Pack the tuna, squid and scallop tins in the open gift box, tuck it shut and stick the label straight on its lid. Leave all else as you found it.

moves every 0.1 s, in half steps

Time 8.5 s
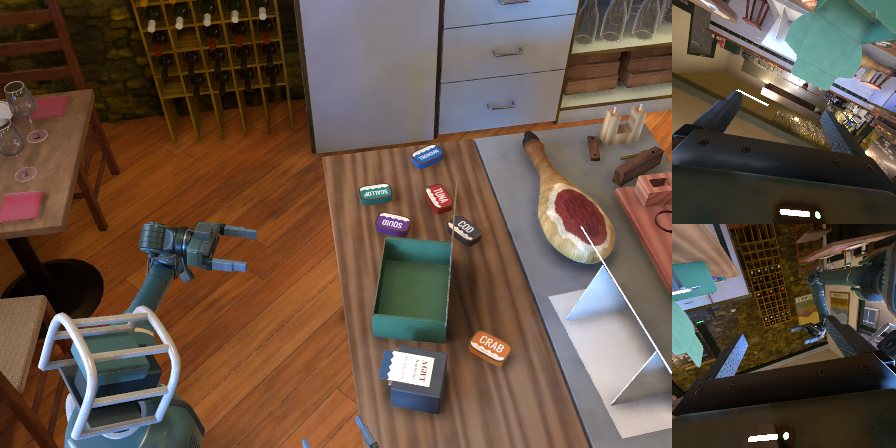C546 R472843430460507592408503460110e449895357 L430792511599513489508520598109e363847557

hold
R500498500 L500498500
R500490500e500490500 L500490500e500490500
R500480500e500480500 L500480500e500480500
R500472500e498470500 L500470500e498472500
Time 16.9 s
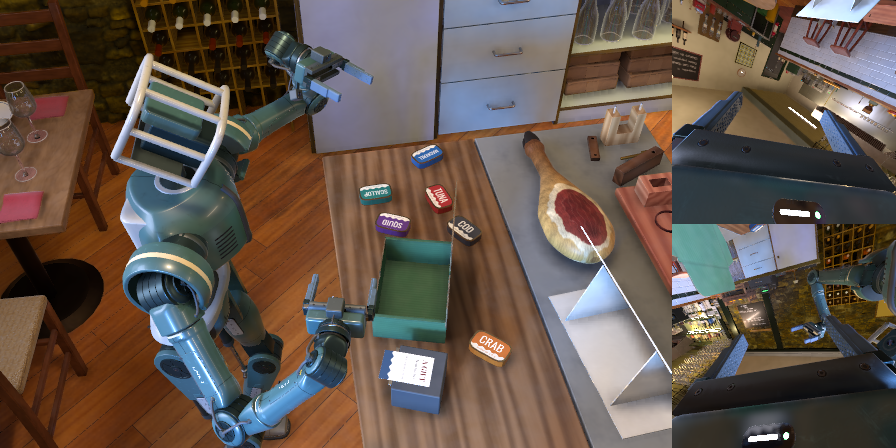C546 R483780481516505599401502516105e424833432 L492731572577514437560521577104e460786646

R524476504523504508460 L511530489496514522500
R530470502531504509460 L511538485496520528500
R534468499535504511460 L509542483494522530500
R536470497535504511466 L507542483492520529500
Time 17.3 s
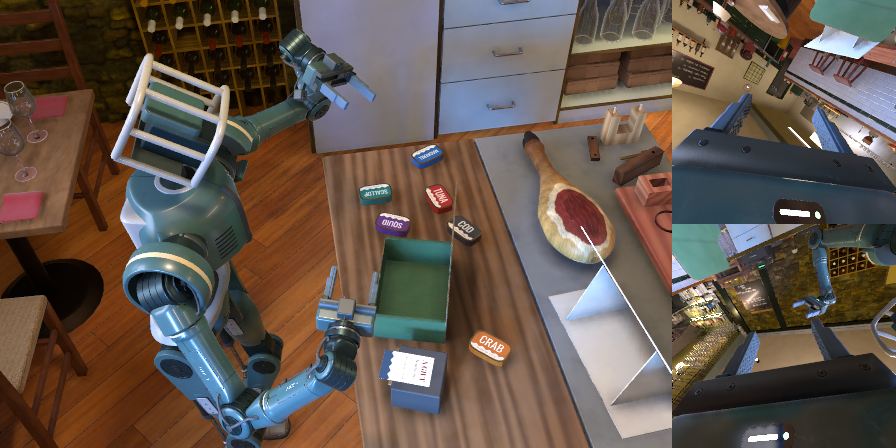C546 R490774481519484597402492518069e427836438 L494738569564525427564535568084e461790645

R539470495535506511500 L503538484492520529500
R541472491535506513500 L501534484492522529500
R543476489535506515500 L499534486490522529500
R543476487535506515500 L497532486488522527500
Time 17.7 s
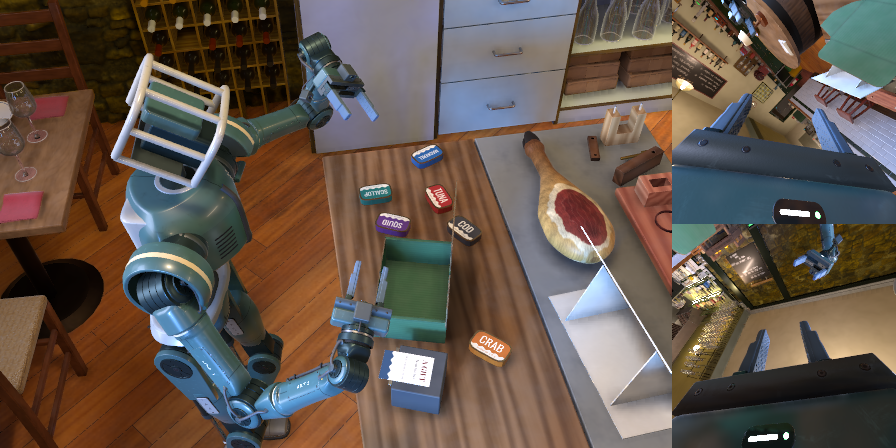C546 R498768479525461589404478518044e429839445 L494746565544532416564554555084e461796642

R543480485535506515500 L493528487486522527500
R545482484535506515500 L491524489484522527500
R550484482535504515500 L491522489484520527500
R552486480533504517500 L491520491484520525500
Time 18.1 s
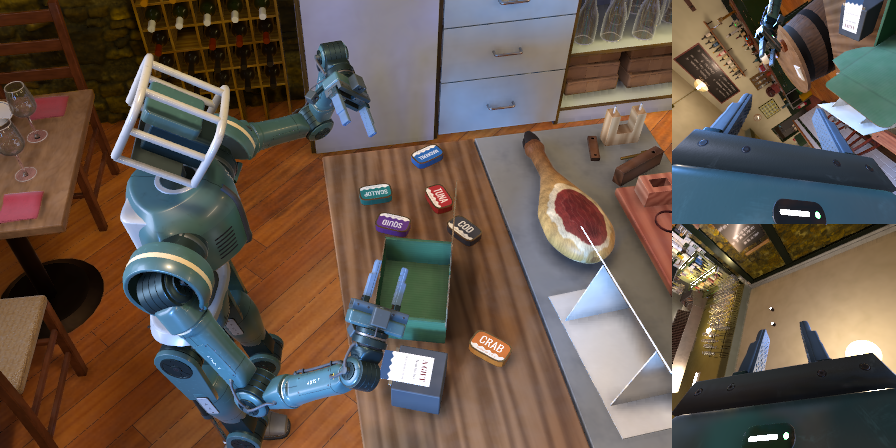C546 R508764475533443575408464513044e432840453 L492752563524530407558572538084e461804639

R552490480533506519500e513504539 L491516493482520525500e502540476
R552494482533506519500 L490512495478520524500e500542474
R556498482533506519500 L490510497478518524500
R558502481531506518500 L490508499478518524500
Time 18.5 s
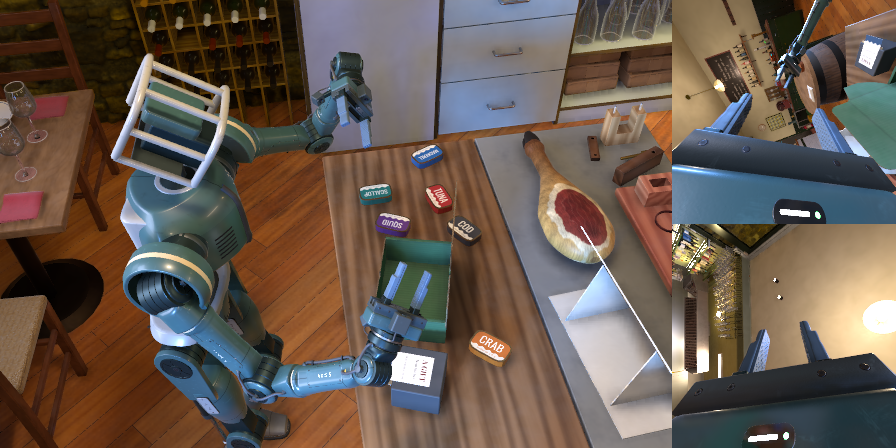C546 R520763471544431558414450506044e436841461 L490754562505518402548586518084e461812635

R558506483530506520500 L490506501476516522500
R559508485530506522500 L494504504474514522500
R561510489530506522500 L494500506472514524500
R563514489530506522500 L495498508472512524500
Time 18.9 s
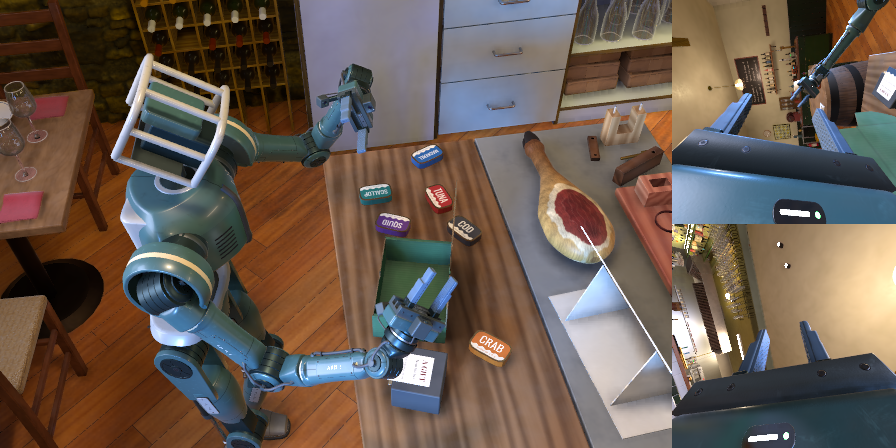C546 R533764467557428539423437496044e439840467 L488755563492498400532595496084e458821630

R563518491528506524500 L499496510472510522500
R563520495526506526500 L501496512472508522500
R564522499526506526500 L503494516470506522500
R566526503526506528500 L505494516470504522500e478540470
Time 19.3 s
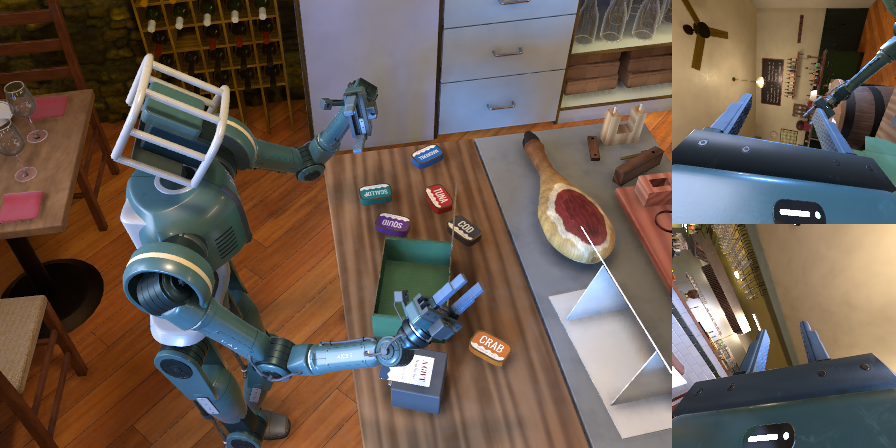C546 R547769466571433521435426484044e442837472 L488754566488475404514595474084e454829625

R568528507524504530500 L509494519472500524500e476538470
R567530511522504532500 L511496519472500524500
R565530515520506532500 L512496521472498524500
R560528523515504533500 L516496521472496524500
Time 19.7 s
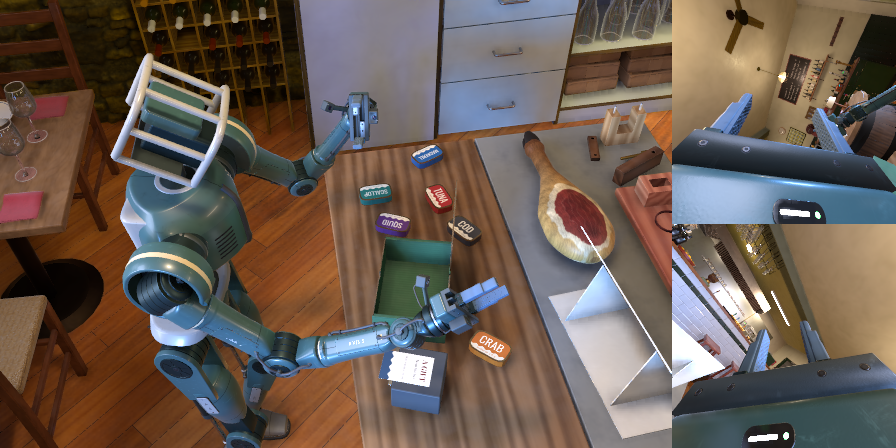C546 R562775468585448508452417472044e446833471 L491753570495454411497589454084e448837619

R552526524512504531500 L518498522476494522500
R547530516510506529500 L519500518478494522500
R547532520507504533500 L523504518480492524500
R546532524507504537500 L526508520480490526500
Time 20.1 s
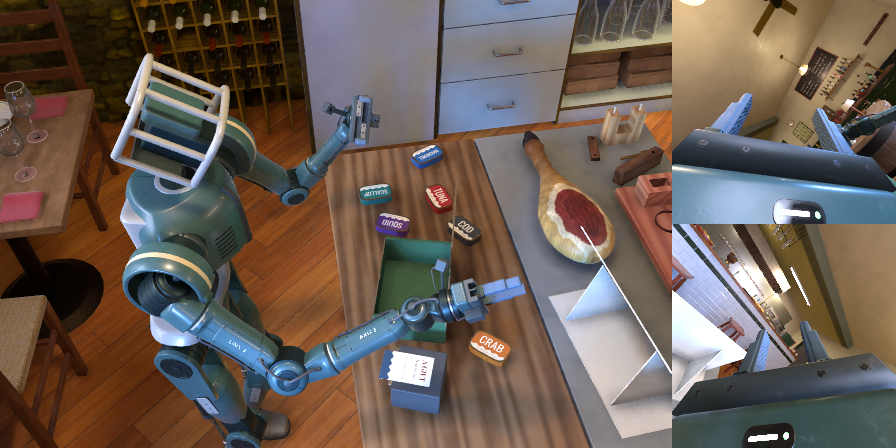C546 R573780473595468502470411465044e452822453 L495753574509440420484578440084e442842616

R542532523503504538500 L530510520480488528500
R536530525501504538500 L535514519482488531500
R528530520499502540500 L535520517484488531500
R522530520499502540500 L537526515487488533500
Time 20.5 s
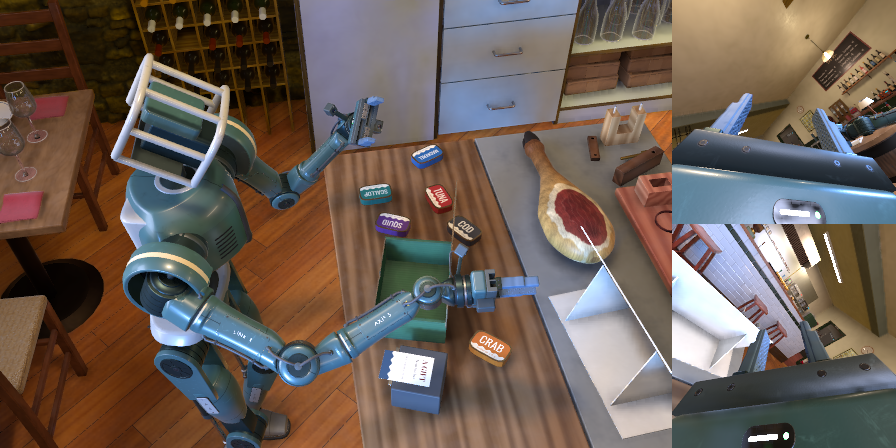C546 R581787477600496498495407464044e459807449 L503756578530434431474564428084e434846617

R515528515499502540500 L539530515489488533500e468504520
R507528517499500538500 L541534513491488533500e470500528
R501528512497500538500 L539540511493488534500e467492541
R495530510497500540500 L539544509495488536500e465480557
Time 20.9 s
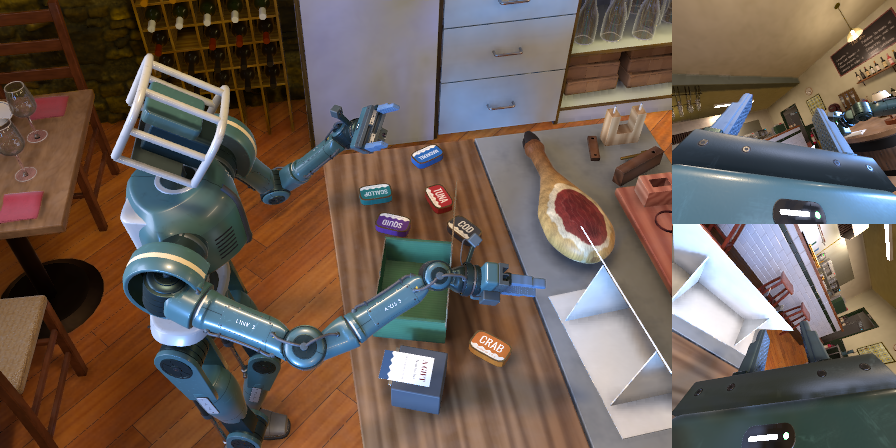C546 R583793480597524497521409466044e463796451 L511763581552441438465552422084e428846623

R487530509499498540500 L539550509497488536500
R481532509499498538500 L538554507497488536500
R477532506499498536500 L534556505499488536500
R477528506501496532500 L528552504501492532500
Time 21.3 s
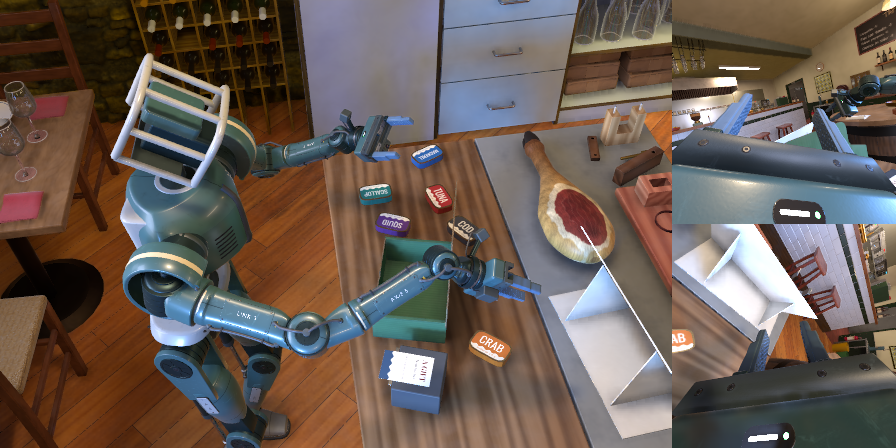C546 R579800482586550498547418467044e465790454 L520775582571457444460540418084e422833643

R475526506501496532500 L524552506502492530500e499360608
R469528506501496534500 L525560508501492532500e511358583
R465528507501494532500 L527566510503490532500e518378556
R476518504502496520500 L517542509504492520500e514428525
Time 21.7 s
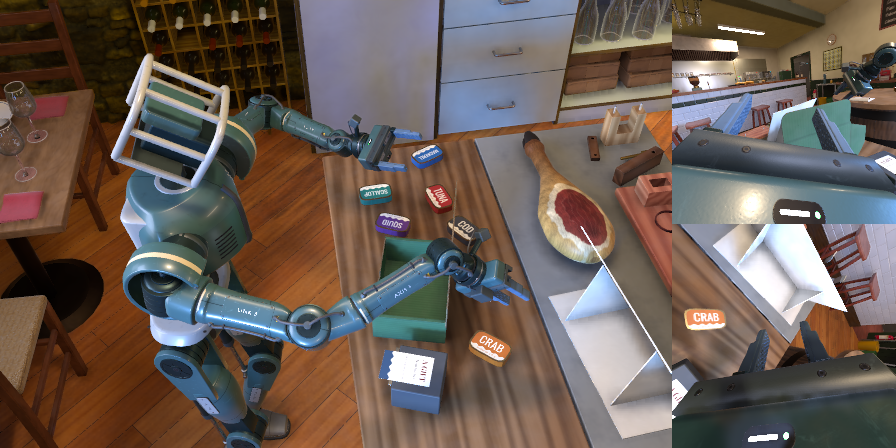C546 R573806484572570502566432468044e466787456 L525787582582476448455531416084e424806661

R492506501501498508500 L506514506503496508500e503474508
R500500500500500502500 Le500494502
hold
R496502502500500502500 L502504498500500502500
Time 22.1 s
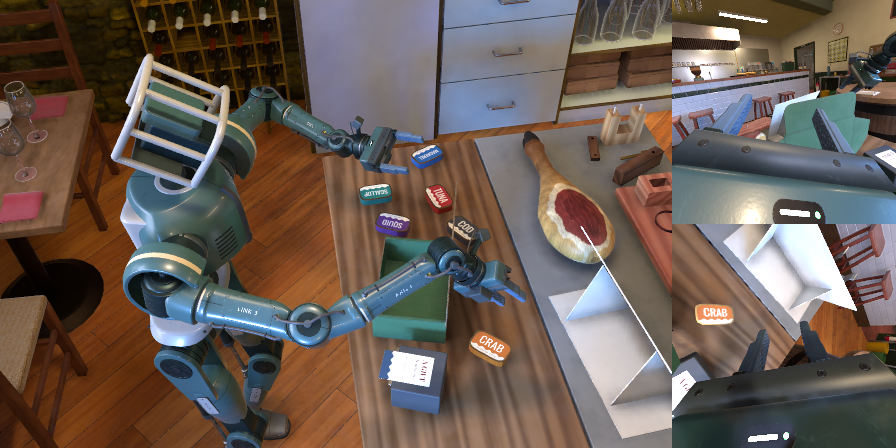C546 R572807484569572503569435468044e466786456 L526789583583479449456531416084e424802662

R480512504501496514500 L508532503501498516500
R463522509504494528500 L513560509504494530500
R453526514505492537500 L515574513507492535500
R447526516505488537500 L511578515507492537500
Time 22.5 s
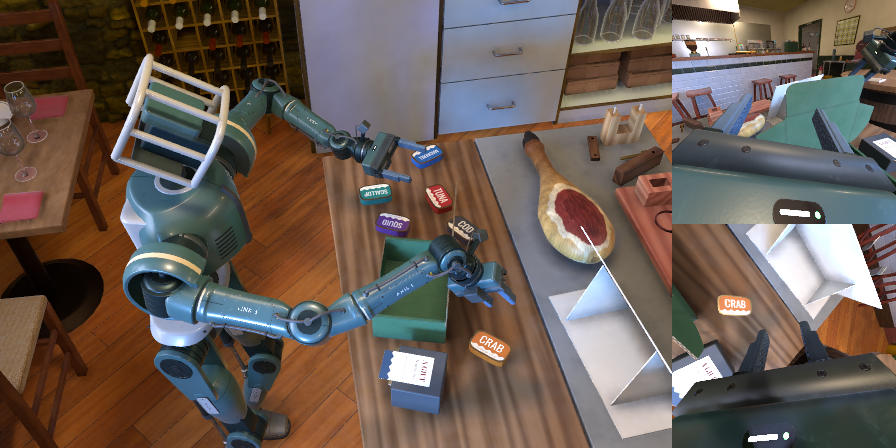C546 R565810486555583507581449469044e466785457 L528800584587496451453525415084e426795663

R445524516505488537500 L507580515507492537500
R443520515507488537500 L503580514507492537500
R440516517507486535500 L499580518509492539500
R440514517507486533500 L494578520509494539500
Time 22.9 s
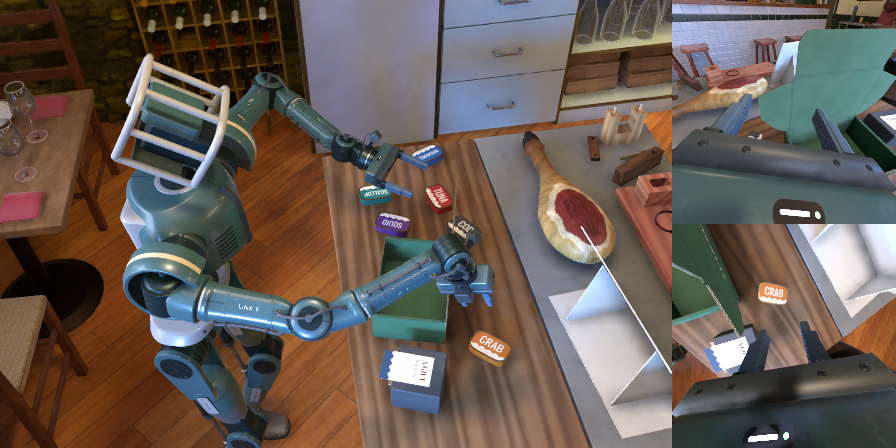C546 R553815490530594516594474476044e467784459 L529817587587523456452518414084e428791664

R440512517509486533500 L490578519509494537500
R442508517509486533500 L486578521509492537500
R455504512506488527500 L482576525509492537500
R469502508505492516500 L480572526509494537500
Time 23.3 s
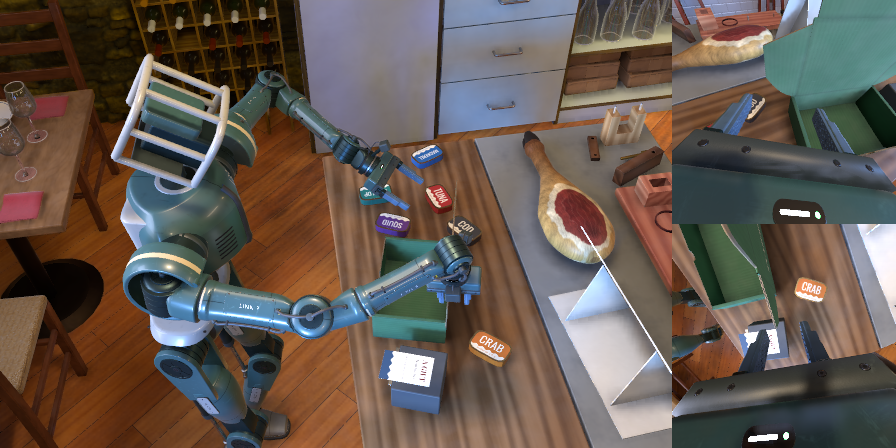C546 R542817493509597524599495484044e467784461 L527832591580546462452512413084e430790663

R484500505503496508500 L478568528509494537500e508494499
L474566528509492537500e508496499
R500500500 L469564532509492537500e506498498
L465562533509492537500
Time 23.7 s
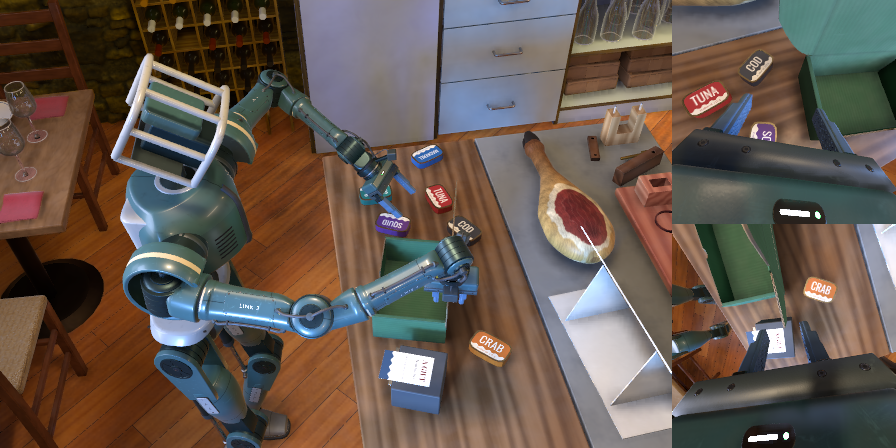C546 R539817494503597526599501487044e467784461 L522847597567569471454507411084e432790663

L465556537509492537500
L461552537509492535500
L459546539509492535500
L459540539509492533500
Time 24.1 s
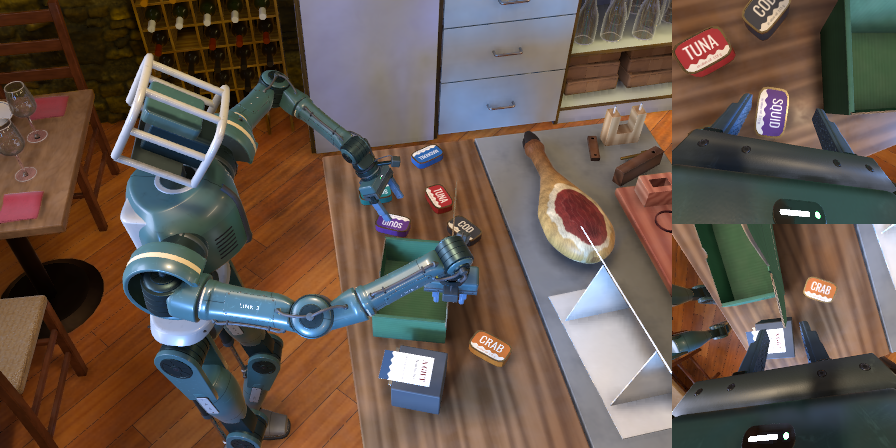C546 R539817494503597526599500487044e467784461 L513860606544588481459501409084e432790662

L467530534508492527500
L478520524505494518500
L489510511501498510500
hold
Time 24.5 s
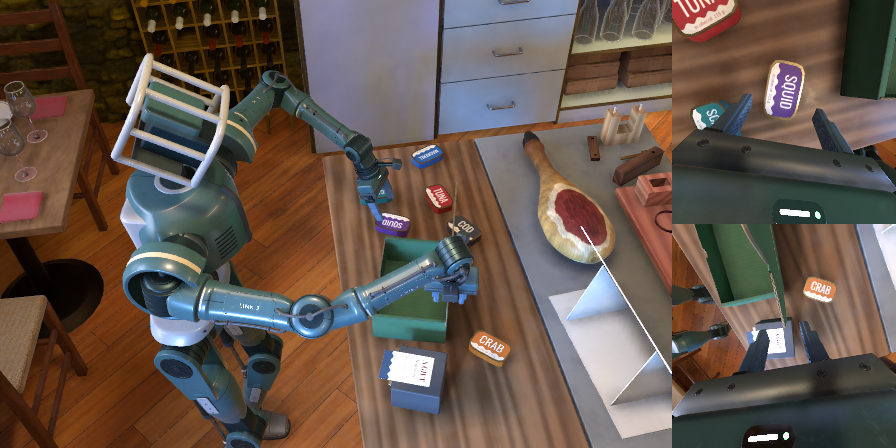C546 R539817494503597526599500487044e467784461 L509865612532594486462499407084e433790662

hold
hold
L506516496
L513536493502498498500
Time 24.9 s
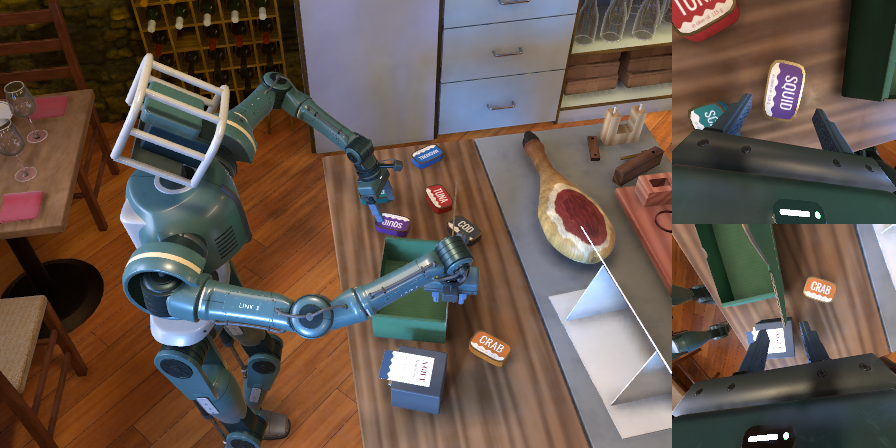C546 R539817494503597526599500487044e467784461 L509866612532594486462499407084e433791662

L519550491
L521554492
L517546493
L510530497
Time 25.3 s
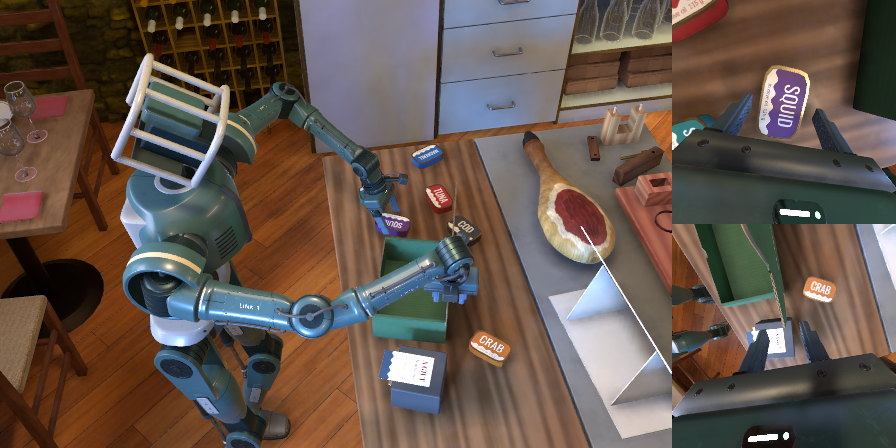C546 R539817494503597526599500487044e467784461 L513877609532594487463500407084e438798659

L504514498
hold
L500500500
hold
L500500500500500500460
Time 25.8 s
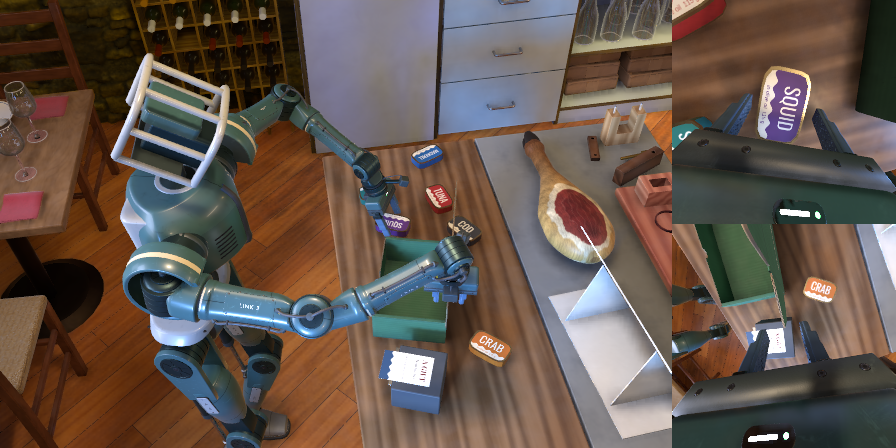C546 R539817494503597526599500487044e467784461 L513879609532594487463500407084e439799658

L500500500500500500460
L500500500500500500460
L502500500500500500460
L500500500500500500460
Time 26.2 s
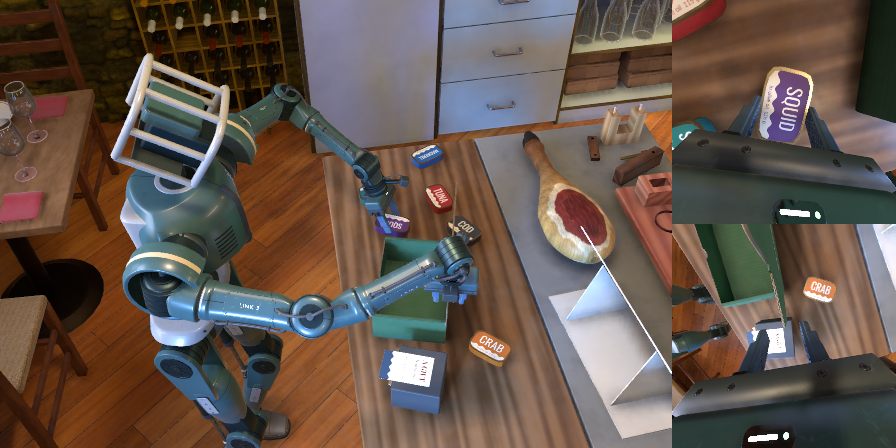C546 R539817494503597526599500487044e467784461 L514879609532594487463500407060e439799658

L500500500500500500490
L500500500500500500490
L500500500500500500490
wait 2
L500496500
L500482500
L502466500
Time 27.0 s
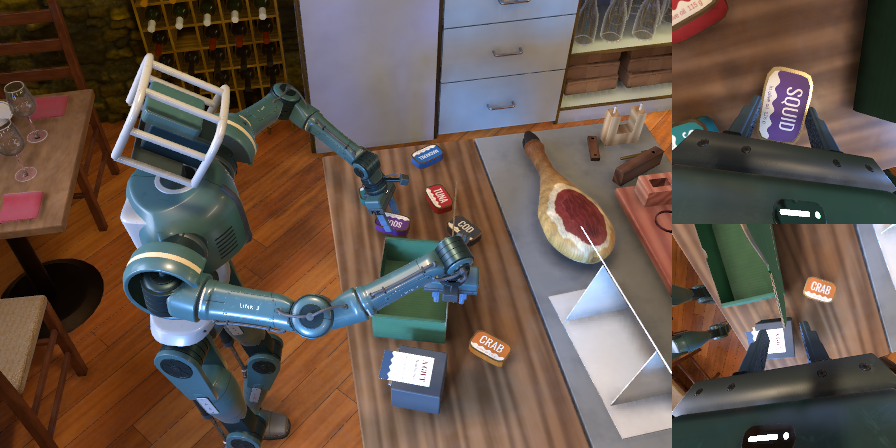C546 R539817494503597526599500487044e467784461 L513876609532594487463500407060e438798658

L503454492
L507446483
L517438463500498500500
L525432442498498498500e533498485
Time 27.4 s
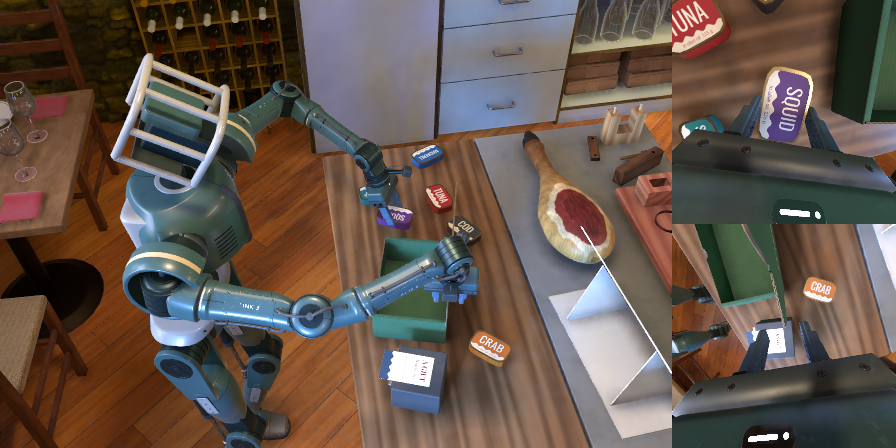C546 R539817494503597526599500487044e467784461 L515866605532594487463500407060e440796658

L528434426498496498500e546502476
L528440420500494498500e555510466
L525452412502490498500e564516455
L520462405502486500500e569518445
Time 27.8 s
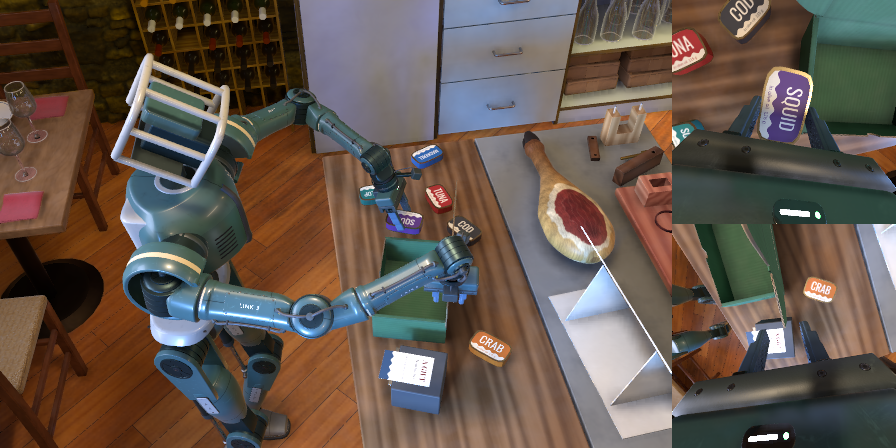C546 R539817494503597526599500487044e467784461 L521852586534593490469501405060e451798651

R500500500 L516474401502484500500e569518437
L512484399500484500500
L510494398500488500500
L508500398498490502500
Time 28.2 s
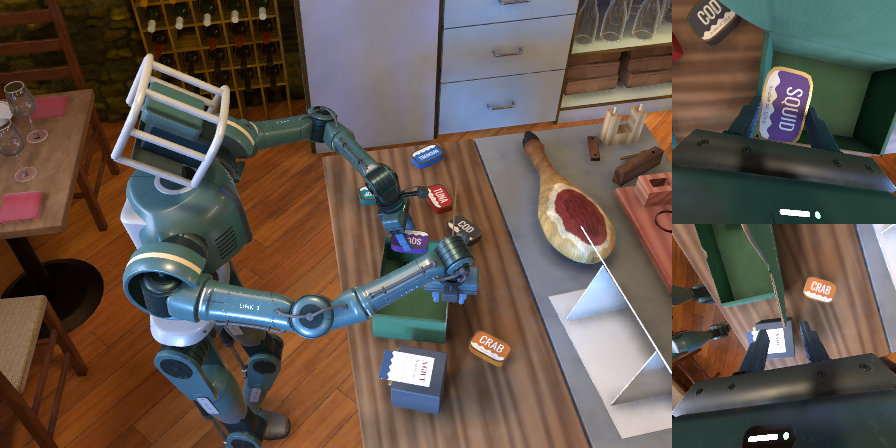C546 R539817494503597526599500487044e467785461 L523849564534594494479501402060e465802635

L506504398498492500500
L506510404498496500500
L504514428498498500500
L502516456
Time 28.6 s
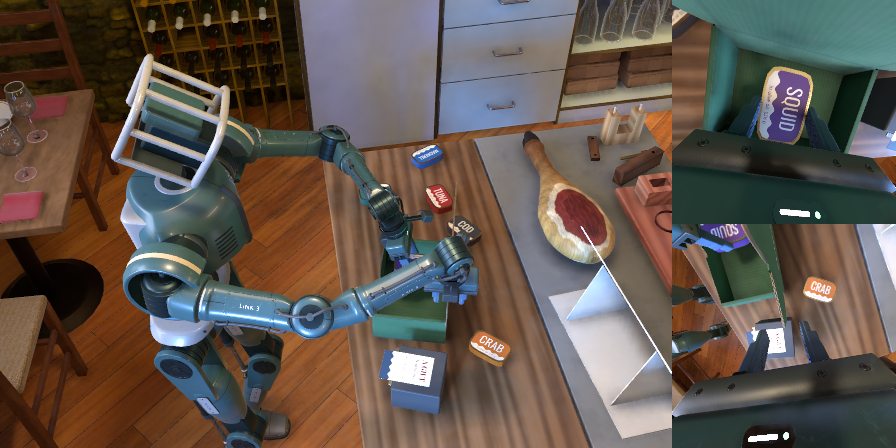C546 R539817494503597526599500487044e467785461 L523851546534594494483500401060e473806619

L500512480e507498485
Le502496496
hold
hold
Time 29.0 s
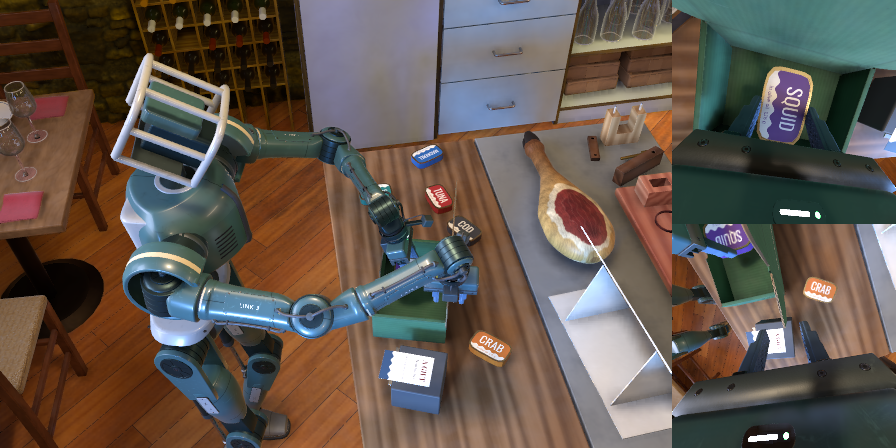C546 R539817494503597526599500487044e467784461 L523852544534594494483500401060e474806617

L498520500
L494544500498500500500
L496572500
L498586502
